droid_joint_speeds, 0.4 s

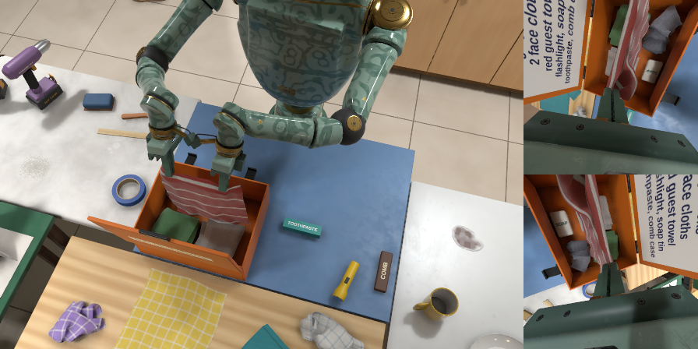R joints 62 26 -42 92 91 -123 -13, 578 -173 291, 36 12 -92, 92 11 37, 2. L joints 77 3 -67 77 86 -117 18, 561 -22 285, 38 -3 -92, -92 -11 -38, 2. Torso joints 411. Base. Camera 1025 304 1368, -43 -20 -88, -38 92 -2

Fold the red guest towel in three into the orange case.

[-0.08, -0.10, 0.07, -0.15, -0.31, 0.20, -0.26, 0.98, -0.05, -0.02, -0.01, -0.13, -0.25, 0.23, -0.20, 0.98, -0.001, 0.000, 0.000, 0.000]
